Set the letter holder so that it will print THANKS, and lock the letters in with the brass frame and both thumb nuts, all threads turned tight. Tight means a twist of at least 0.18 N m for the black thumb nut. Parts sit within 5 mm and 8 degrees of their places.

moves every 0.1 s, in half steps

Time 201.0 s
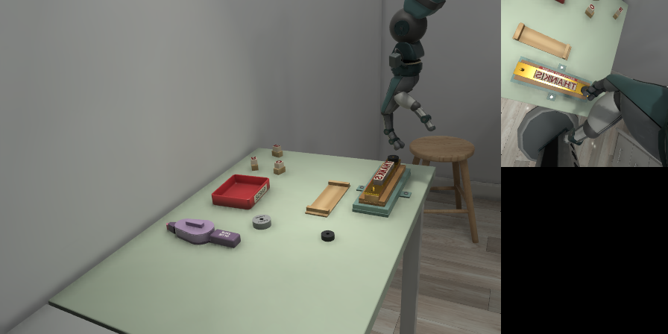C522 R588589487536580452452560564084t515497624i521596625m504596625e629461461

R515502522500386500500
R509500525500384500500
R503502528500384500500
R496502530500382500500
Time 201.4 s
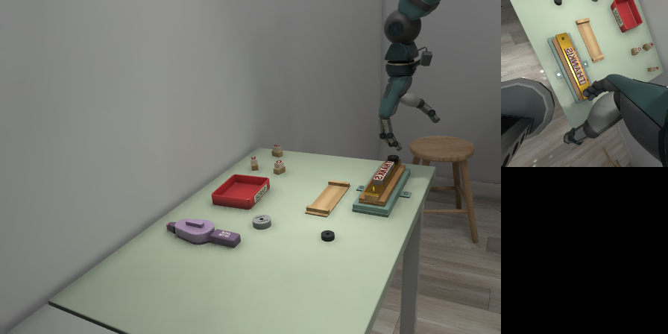C522 R591589495560580500420560500084t515497624i521596625m504596625e627462463

R491502530500382500500
R488502527500382500500
R482502524500382500500
R476502522500380500500
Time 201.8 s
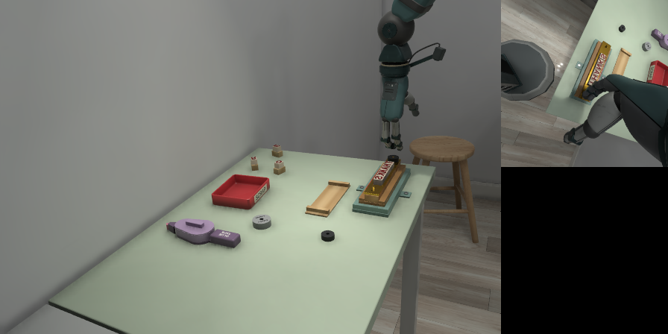C522 R588590502539580545447560440084t515497624i521596625m504596625e625463463

R471502516500380500500
R469502512500380500500
R469502503500382500500
R470502499500384500500
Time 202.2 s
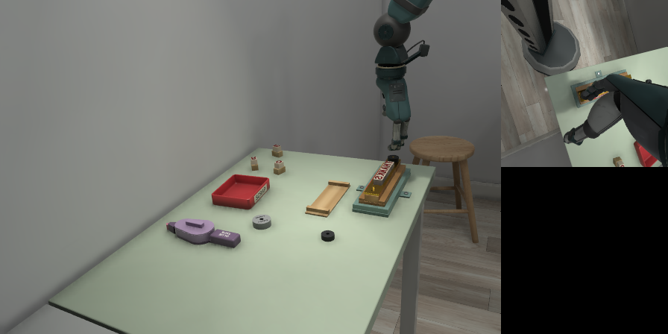C522 R580590505492580560511560421084t515497624i521596625m504596625e624464462

R472504495500394500500
R479508493500412500500
R487514493500446500500
R494518497500478500500
